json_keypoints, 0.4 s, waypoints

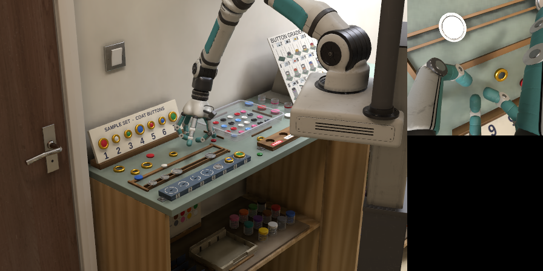R 574 -197 43, 12 26 -96, 99 -12 9, 25, tips 0 -21 133, 111 -36 131, 12 17 133, -12 17 133, -113 -36 129. Base. Camera -89 1738 955, 28 -87 -40, -95 -30 -1
{"arm": {"points": [559.9, -227.8, 157.8, 551.3, -194.5, 40.6, 596.1, -199.7, 44.6], "thumb": [0.0, -20.5, 132.5], "index": [111.2, -36.1, 130.7], "middle": [11.9, 17.0, 132.8], "ring": [-11.9, 16.9, 132.8], "little": [-112.5, -36.4, 129.1]}, "base": [0.0, 0.0, 0.000]}

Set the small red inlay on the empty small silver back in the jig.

{"arm": {"points": [567.7, -222.6, 149.1, 559.2, -189.3, 31.9, 604.3, -194.6, 36.0], "thumb": [0.0, -20.3, 132.9], "index": [113.2, -36.8, 128.7], "middle": [12.4, 17.0, 133.2], "ring": [-12.3, 16.9, 133.2], "little": [-111.8, -36.5, 129.9]}, "base": [0.1, -0.1, 0.000]}
